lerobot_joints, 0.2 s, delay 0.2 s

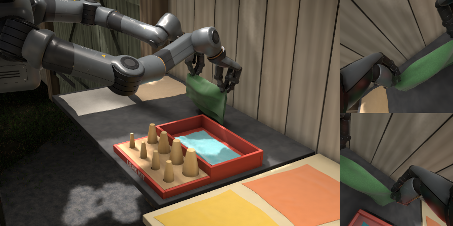R joints 62 29 -50 68 44 -64 34, 755 -82 162, 0 1 -100, 98 22 0, 0, tips 17 33 123, 24 48 124, 6 46 124, -14 42 56. L joints 70 44 -73 88 44 -73 79, 702 107 164, 0 2 -100, -97 -23 0, 0, tips 19 -44 122, 25 -59 123, 6 -50 124, -14 -43 56. Torso joints 666. Base. Camera 113 -1460 722, 27 87 -40, 95 -30 0
{"right_j1.pos": 62.0, "right_j2.pos": 29.3, "right_j3.pos": -50.1, "right_j4.pos": 68.4, "right_j5.pos": 44.2, "right_j6.pos": -63.5, "right_j7.pos": 34.3, "right_grip.pos": 0, "right_thumb_x.pos": 16.8, "right_thumb_y.pos": 32.7, "right_thumb_z.pos": 123.3, "right_index_x.pos": 23.5, "right_index_y.pos": 47.7, "right_index_z.pos": 124.0, "right_middle_x.pos": 5.6, "right_middle_y.pos": 46.3, "right_middle_z.pos": 124.0, "right_ring_x.pos": -13.5, "right_ring_y.pos": 42.5, "right_ring_z.pos": 56.4, "left_j1.pos": 70.1, "left_j2.pos": 43.8, "left_j3.pos": -73.0, "left_j4.pos": 88.3, "left_j5.pos": 44.0, "left_j6.pos": -73.4, "left_j7.pos": 79.1, "left_grip.pos": 0, "left_thumb_x.pos": 18.6, "left_thumb_y.pos": -44.3, "left_thumb_z.pos": 121.9, "left_index_x.pos": 24.6, "left_index_y.pos": -59.3, "left_index_z.pos": 123.3, "left_middle_x.pos": 5.6, "left_middle_y.pos": -50.4, "left_middle_z.pos": 124.4, "left_ring_x.pos": -13.5, "left_ring_y.pos": -42.6, "left_ring_z.pos": 56.4, "t1.pos": 665.6, "forward.pos": 0.0, "left.pos": 0.0, "turn_left.pos": 0.0}

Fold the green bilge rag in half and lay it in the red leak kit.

{"right_j1.pos": 61.1, "right_j2.pos": 34.2, "right_j3.pos": -48.8, "right_j4.pos": 67.0, "right_j5.pos": 48.9, "right_j6.pos": -61.1, "right_j7.pos": 28.1, "right_grip.pos": 0, "right_thumb_x.pos": 19.0, "right_thumb_y.pos": 51.6, "right_thumb_z.pos": 117.1, "right_index_x.pos": 22.5, "right_index_y.pos": 38.7, "right_index_z.pos": 120.0, "right_middle_x.pos": 5.6, "right_middle_y.pos": 38.9, "right_middle_z.pos": 119.7, "right_ring_x.pos": -13.4, "right_ring_y.pos": 42.5, "right_ring_z.pos": 56.4, "left_j1.pos": 73.4, "left_j2.pos": 33.7, "left_j3.pos": -74.0, "left_j4.pos": 79.2, "left_j5.pos": 43.6, "left_j6.pos": -74.6, "left_j7.pos": 80.1, "left_grip.pos": 0, "left_thumb_x.pos": 18.5, "left_thumb_y.pos": -56.8, "left_thumb_z.pos": 116.9, "left_index_x.pos": 24.7, "left_index_y.pos": -55.5, "left_index_z.pos": 122.1, "left_middle_x.pos": 5.6, "left_middle_y.pos": -42.4, "left_middle_z.pos": 120.1, "left_ring_x.pos": -13.4, "left_ring_y.pos": -42.5, "left_ring_z.pos": 56.5, "t1.pos": 665.1, "forward.pos": 0.0, "left.pos": 0.0, "turn_left.pos": 0.0}
